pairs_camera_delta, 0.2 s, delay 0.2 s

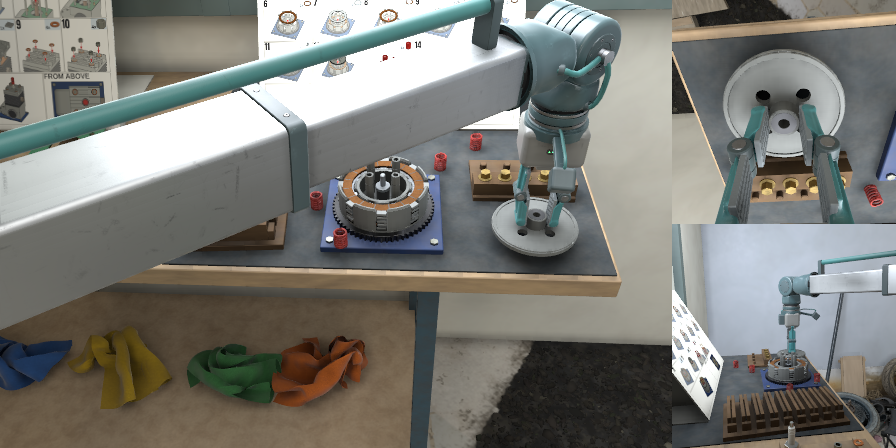R 254 -16 802, 5 75 66, -99 -4 12, 25. Base. Camera 581, -5 -75 -66

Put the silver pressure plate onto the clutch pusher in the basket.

position x=-78 y=-59 z=-18 rotation rx=+0.0 ry=-0.4 rz=-0.3 grip=-25 | base forward=+0 left=+0 turn_left=+0.0
